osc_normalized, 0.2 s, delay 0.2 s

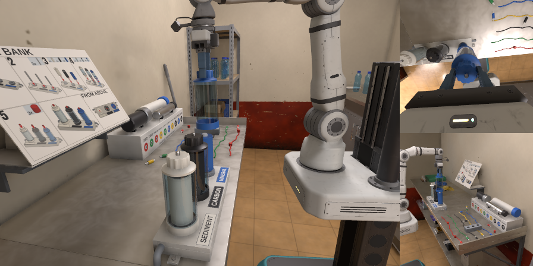R 482 91 374, -2 0 -100, -16 -99 0, 49. Base. Camera 431 832 413, 9 -95 -30, -100 -9 -3

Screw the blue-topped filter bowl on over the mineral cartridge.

[0.001, 0.012, -0.001, -0.005, -0.012, 0.022, 0.28, 0.000, 0.000, 0.000]
